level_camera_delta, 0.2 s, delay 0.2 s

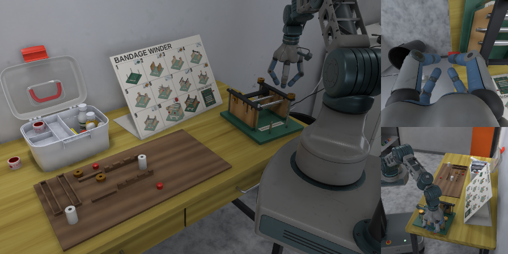R 377 513 1189, 0 100 0, -96 0 27, 30, tips 0 -25 157, 24 0 157, 0 24 157, -25 0 156. Base. Camera 624, 0 52 85, 100 0 0

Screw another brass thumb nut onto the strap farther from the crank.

R477438483500495500502t500500501i501500501m500502501r499500501 B500500500
